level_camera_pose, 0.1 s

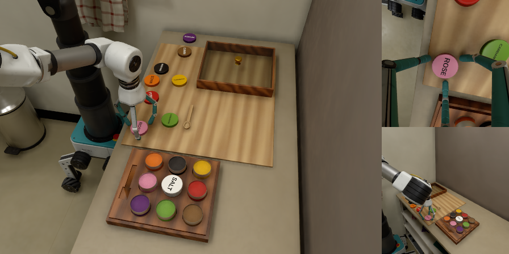R -181 849 692, 0 100 0, 90 0 -44, 71, tips 0 -42 199, 36 21 199, -36 21 199. Base. Camera 870, 0 78 63, 100 1 0
R455712423500600500590500456071t500500500i500500500m500500500 B500500500

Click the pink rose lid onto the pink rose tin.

R455713423500600500590500456070t500502500
